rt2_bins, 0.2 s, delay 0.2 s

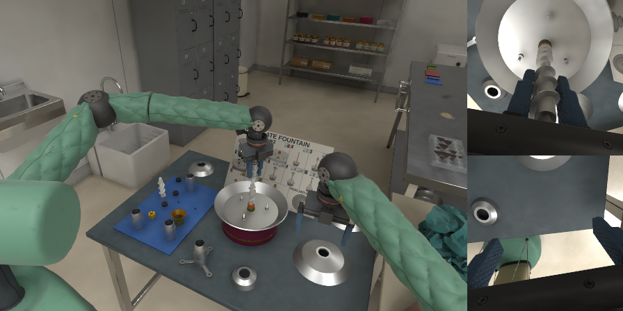R 553 -440 273, 0 0 -100, 0 -100 0, 110. L 771 -181 256, 0 0 -100, 74 -68 0, 27. Base. Camera -77 -417 885, 79 29 -54, 36 -93 3

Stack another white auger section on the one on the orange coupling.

0 128 128 128 128 128 128 0 128 128 125 128 128 128 255 128 128 128
